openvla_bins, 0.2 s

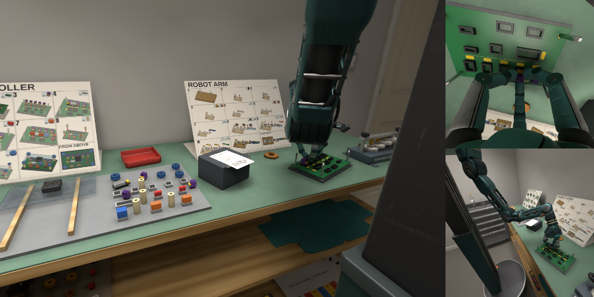R 301 26 844, -2 93 37, -94 10 -31, 12, tips 0 -13 151, 13 8 151, -12 7 151. Base. Camera 365, 3 -93 -36

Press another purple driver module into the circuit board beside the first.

127 130 129 128 128 128 0 128 128 128 128 128 128 128 128 128 128 128 128
